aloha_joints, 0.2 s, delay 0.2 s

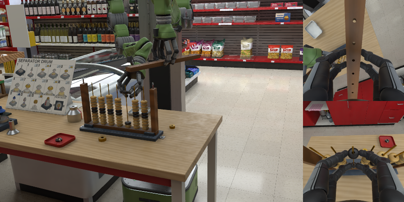R joints -41 5 26 70 122 80 -64, 602 77 982, 75 -6 -66, -8 -100 0, 23, tips 18 -19 147, 18 20 146, -18 12 144, -18 -11 145. L joints 5 15 69 33 112 158 -18, 585 246 1120, 0 0 -100, 56 83 0, 27, tips 19 22 146, 18 -22 146, -18 -22 146, -18 22 146. Torso joints 829. Base. Camera 1823 639 1372, -89 -33 -31, -33 94 -5
[0.095, 0.265, 1.197, 0.570, 1.947, 2.750, -0.314, 0.22, 0.019, 0.022, 0.146, 0.018, -0.022, 0.146, -0.018, -0.022, 0.146, -0.018, 0.022, 0.146, -0.717, 0.089, 0.458, 1.228, 2.124, 1.392, -1.110, 0.19, 0.018, -0.019, 0.147, 0.018, 0.020, 0.146, -0.018, 0.012, 0.144, -0.018, -0.011, 0.145, 0.829, 0.000, 0.000, 0.000]

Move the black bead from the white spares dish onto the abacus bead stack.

[0.095, 0.264, 1.199, 0.570, 1.947, 2.751, -0.315, 0.10, 0.019, -0.001, 0.136, 0.017, 0.011, 0.130, -0.019, 0.009, 0.132, -0.019, -0.009, 0.132, -0.734, 0.070, 0.439, 1.234, 2.101, 1.356, -1.058, 0.07, 0.018, -0.013, 0.145, 0.015, 0.013, 0.144, -0.018, 0.012, 0.145, -0.018, -0.011, 0.145, 0.829, 0.000, 0.000, 0.000]
